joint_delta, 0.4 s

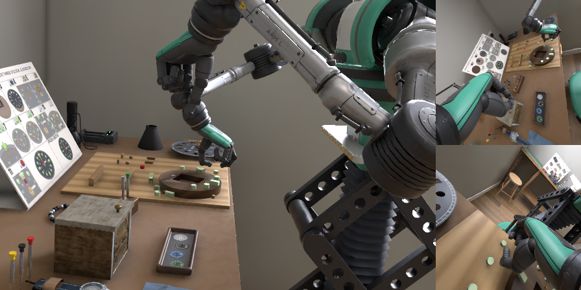R joints 60 53 -83 101 91 -101 -136, 320 -236 806, 1 1 -100, -100 -9 -1, 12, tips 18 28 106, 17 65 108, 7 44 68, -10 41 60, -22 40 55. L joints 26 58 -1 124 86 -89 -16, 402 234 1062, 0 0 -100, -57 82 0, 0, tips 14 -41 123, 18 -52 126, 6 -44 68, -10 -42 60, -21 -40 54. Torso joints 292. Base. Camera 386 1011 1206, -5 -97 -26, -99 3 10

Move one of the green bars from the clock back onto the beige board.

R509461546438598576708499t500500500i500500500m500499506r500500505l501498503 L503501500501502498502500t501497499i501503500m500500499r500500500l500500500 T498 B500500500
